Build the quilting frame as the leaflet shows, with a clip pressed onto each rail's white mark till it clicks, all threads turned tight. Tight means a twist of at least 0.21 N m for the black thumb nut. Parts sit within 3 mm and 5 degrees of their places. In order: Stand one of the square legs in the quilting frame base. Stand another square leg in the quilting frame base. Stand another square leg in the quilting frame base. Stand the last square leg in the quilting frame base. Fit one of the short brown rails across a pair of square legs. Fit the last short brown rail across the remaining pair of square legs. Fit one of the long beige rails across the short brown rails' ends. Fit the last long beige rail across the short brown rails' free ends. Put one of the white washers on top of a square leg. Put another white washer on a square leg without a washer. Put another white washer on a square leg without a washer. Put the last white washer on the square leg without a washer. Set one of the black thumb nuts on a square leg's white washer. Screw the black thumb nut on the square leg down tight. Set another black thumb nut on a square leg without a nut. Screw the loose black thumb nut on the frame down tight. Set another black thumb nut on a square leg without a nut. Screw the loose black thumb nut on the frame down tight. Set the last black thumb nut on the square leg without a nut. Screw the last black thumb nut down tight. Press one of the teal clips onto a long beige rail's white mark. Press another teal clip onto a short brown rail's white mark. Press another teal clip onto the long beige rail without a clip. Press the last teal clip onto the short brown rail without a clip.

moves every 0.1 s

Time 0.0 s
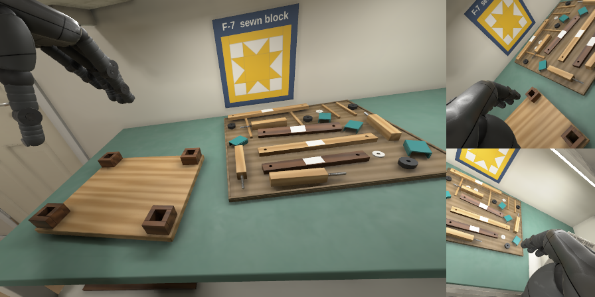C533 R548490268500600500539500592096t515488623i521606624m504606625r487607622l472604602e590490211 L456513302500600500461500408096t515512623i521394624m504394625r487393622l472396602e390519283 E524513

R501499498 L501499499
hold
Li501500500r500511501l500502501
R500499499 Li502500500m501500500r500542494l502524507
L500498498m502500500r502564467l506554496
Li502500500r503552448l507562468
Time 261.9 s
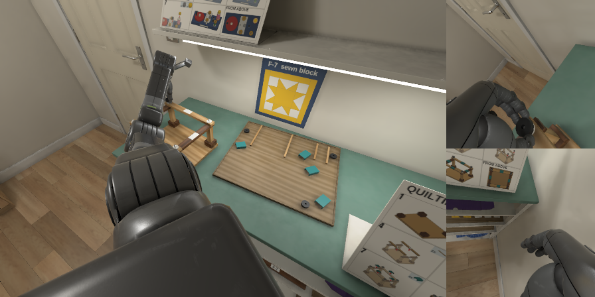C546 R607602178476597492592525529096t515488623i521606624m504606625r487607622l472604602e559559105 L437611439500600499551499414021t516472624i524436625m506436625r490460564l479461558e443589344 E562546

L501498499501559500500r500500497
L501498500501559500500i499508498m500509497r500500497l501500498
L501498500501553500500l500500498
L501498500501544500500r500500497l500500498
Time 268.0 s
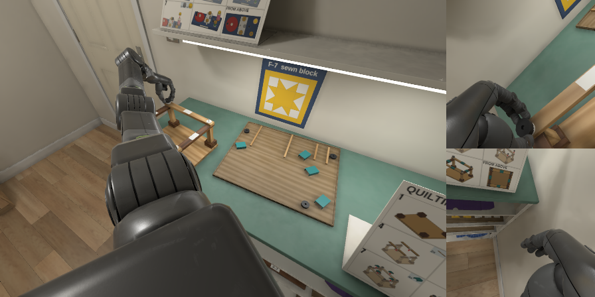C546 R607602178476597492592525529096t515488623i521606624m504606625r487607622l472604602e559559105 L436611439500600500431501428020t515472624i524437626m506436625r490457556l478458551e442570352 E562546

L502499500500494500500t501501500i500499500m500499500
L502499500501484499500t501501500i500498500m500498500r500501500
L501499499503475499500t500501500i500497500m500498500
L501499499504472498500t500502500i500497500m500497500
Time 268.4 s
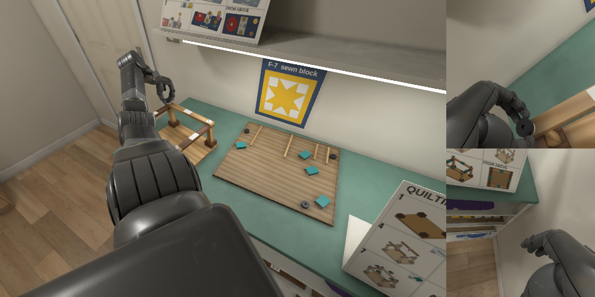C546 R607602178476597492592525529096t515488623i521606624m504606625r487607622l472604602e559559105 L436611439501600502446502416024t515474625i524435626m506434625r491458556l478459552e441580348 E562546

L502499499503465499500t500505500i499492500m500496500r500501502l501500502
L502499499502456499500t500503500i499494500r500501506l501500503
L503499499502449500500t500501500i499497499r500501505l500501503
L503499500502447500500l500501505
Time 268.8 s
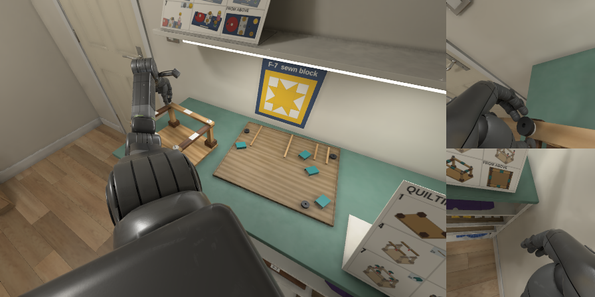C546 R607602178476597492592525529096t515488623i521606624m504606625r487607622l472604602e560559105 L436611439499600507510507401032t515477625i523429626m506430625r491460561l478460555e443594341 E562546

L504499500501446500500r500500502
L503499501500446500500r500500502l501501504
L502498501500446500500l500500502
L502498501499446500500r500500502
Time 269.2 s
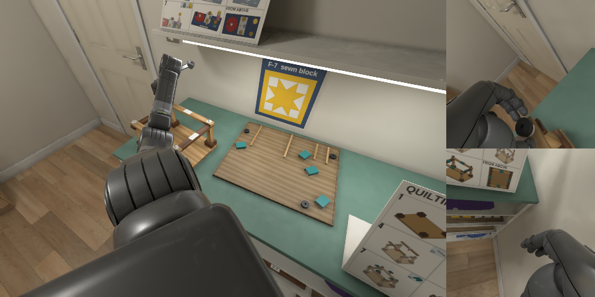C546 R607603178476597492592526529096t515488623i521606624m504606625r487607622l472604602e560559105 L437611439495600505575507434032t515477625i523429625m506430625r491460563l478461559e451594345 E562546

L501498501499454500500r500500502l500500501
L500498500500464501500
L500499499500473501500r499500502e515473518
L501499500500476500500
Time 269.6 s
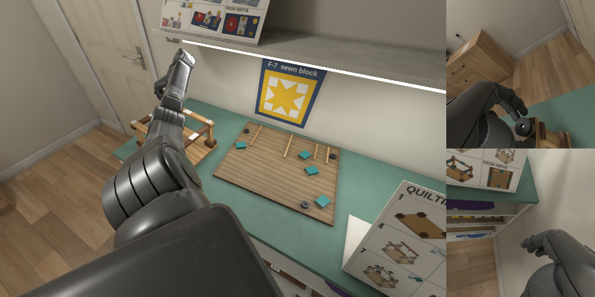C546 R607602178476597492592525529096t515488623i521606624m504606625r487607622l472604602e559559105 L437611439493600502597507477032t515477625i523429625m506430625r490460566l478461560e459583354 E562546

L500497500500479500500r500500501
L501498499500487500500
L502498499500495500500
hold
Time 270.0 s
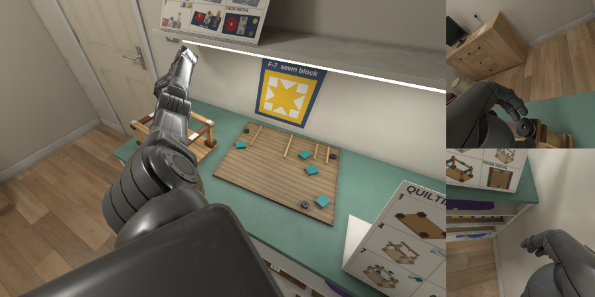C546 R607602178476597492592526529096t515488623i521606624m504606625r487607622l472604602e559559105 L437611439493600501600507493032t515477625i523429625m506430625r490460566l478461560e465574358 E562546

hold
Lt500498500m500501500
Lt500494500i500504500m500505500
L502500500500502500500
L502500500500504500500t500494500i500504500m500505500
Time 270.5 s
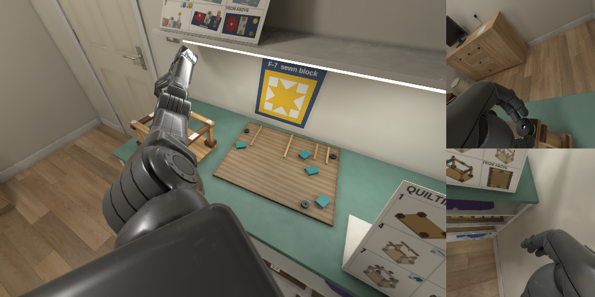C546 R607602178476597492592525529096t515488623i521606624m504606625r487607622l472604602e559559105 L437611439493600501600507493026t515474625i523431625m506433625r490460566l478461560e465575358 E562546

L502500499500507500500t500499500i500505500m500505500
L503499499500516500500m500500499e488524489
L502500499500526500500i500502500m500500499e487536483
L501500499500532500500t500491498m500503499r500500499l501500499
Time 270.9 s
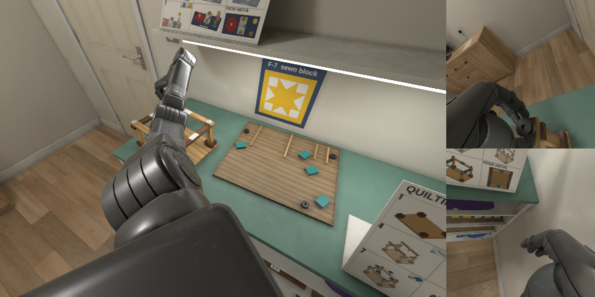C546 R607602178476597492592525529096t515488623i521606624m504606625r487607622l472604602e559559105 L437611439494600502596507471023t516473625i524435626m506435625r490460566l478461560e460584354 E562546

L500500498500538500500t500485496i500504499m500507499r500500497l501500497
L500499498500547501500t500482495i499506498m500509498
L499499498500552501500t500485496r500500497l501500497
L499499499500554500500t500484495i499507497m500509496r500500497l501500497
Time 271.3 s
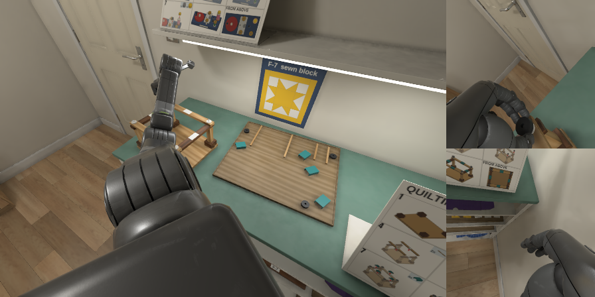C546 R607602178476597493592525529096t515488623i521606624m504606625r487607622l472604602e559559105 L437611439496600505562507422020t516470625i524435625m506435626r490460563l479461557e451596345 E562546

L500499499500554500500
L500499499500554500500i499507498r500500497l500500498
L500498500500554500500r500500497l500500498
L500498501501554500500
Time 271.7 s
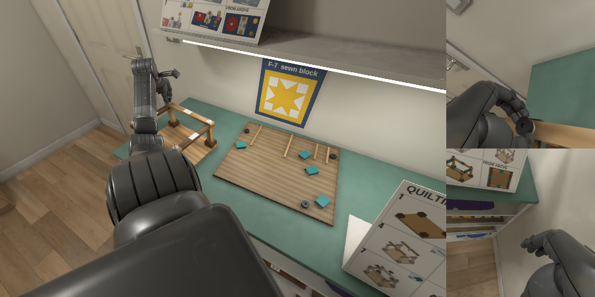C546 R607602178476597493592525529096t515488623i521606624m504606625r487607622l472604602e560559105 L436611439500600506492506401020t516470624i524435625m506435625r491460560l479461554e444594342 E562546

L501498501501546499500r499499498l500499498
L502498500501534499500
L502498500500527500500
L502498500500524500500t499484495r500499499l500499499
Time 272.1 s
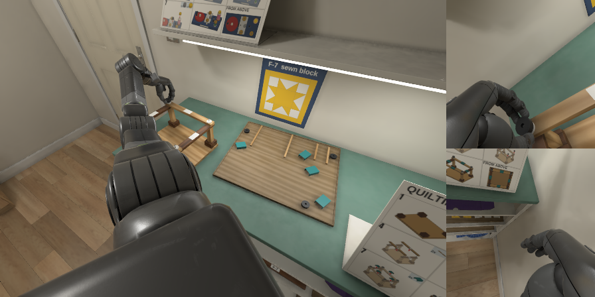C546 R607602178476597492592525529096t515488623i521606624m504606625r487607622l472604602e560559105 L436611439504600506442507419020t516470624i524435625m506435625r490460558l479460552e441581347 E562546

L501498500500521500500
L501498499500513500500
Lr500499499l500499499
hold
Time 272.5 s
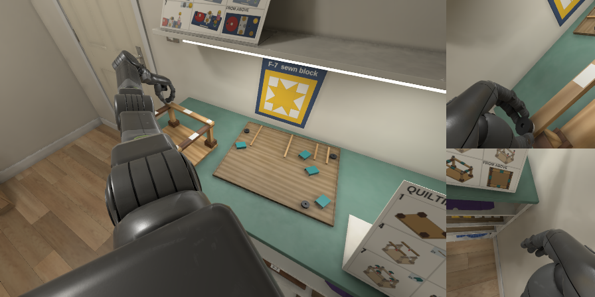C546 R607602178476597492592526529096t515488623i521606624m504606625r487607622l472604602e560559105 L436611439505600505427507432020t516470624i524435625m506435625r490459557l478459552e442569352 E562546

hold
Lt500489497i499505499m500506498
L502498500500497501500t500497499i500502499m500502499
L502498500499487501500t500501500i500499500m500499500
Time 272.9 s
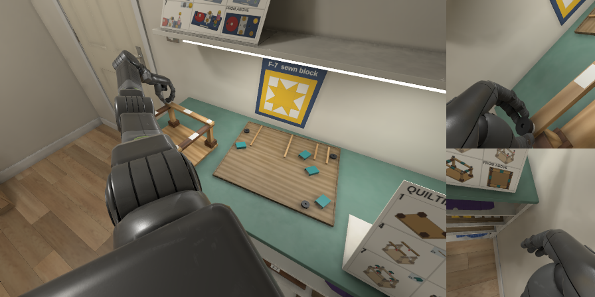C546 R607602178476597492592525529096t515488623i521606624m504606625r487607622l472604602e560559105 L436611439505600505429507429021t516471624i524435625m506434626r490458556l478458551e442571351 E562546

L503499500497477502500t500501500i500498500m500499500
L503499500497472502500t500501500i500498500m500498500
L503498500497468502500t500502500i500497500m500498500
L502499500497459501500t500504500i500496500m500496500
